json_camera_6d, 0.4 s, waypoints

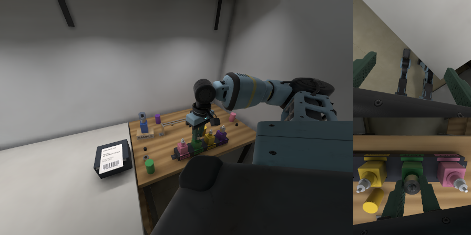R 93 80 525, -1 82 57, -80 34 -49, 24. L -329 172 75, 0 82 57, 54 -48 69, 110. Head -57 34. Camera 457, 0 -82 -57
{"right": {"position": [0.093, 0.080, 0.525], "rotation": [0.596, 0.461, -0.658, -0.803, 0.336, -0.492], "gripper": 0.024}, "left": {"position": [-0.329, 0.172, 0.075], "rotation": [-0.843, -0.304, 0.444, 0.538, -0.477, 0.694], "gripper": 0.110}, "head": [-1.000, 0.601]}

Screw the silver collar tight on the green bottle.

{"right": {"position": [0.093, 0.080, 0.525], "rotation": [-0.253, 0.553, -0.794, -0.967, -0.148, 0.205], "gripper": 0.000}, "left": {"position": [-0.330, 0.173, 0.075], "rotation": [-0.843, -0.304, 0.443, 0.537, -0.478, 0.695], "gripper": 0.110}, "head": [-0.999, 0.601]}
